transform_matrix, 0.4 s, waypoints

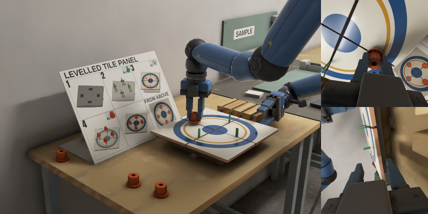R 402 -103 70, -1 98 -18, 0 -18 -98, 52. L 565 68 88, 0 0 -100, 92 38 0, 28. Base. Camera -206 1079 579, 64 -69 -34, -74 -68 0
right matrix: 1.000 -0.002 -0.007 0.402 0.006 -0.183 0.983 -0.103 -0.003 -0.983 -0.183 0.070; gripper: 0.052
left matrix: -0.383 0.924 -0.002 0.565 0.924 0.383 0.001 0.068 0.002 -0.001 -1.000 0.088; gripper: 0.028
base: 0.000 0.000 0.000

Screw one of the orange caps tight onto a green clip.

right matrix: 1.000 -0.001 -0.006 0.403 0.006 -0.184 0.983 -0.103 -0.002 -0.983 -0.183 0.070
left matrix: 0.528 0.849 -0.001 0.565 0.849 -0.528 0.002 0.068 0.001 -0.002 -1.000 0.086; gripper: 0.000
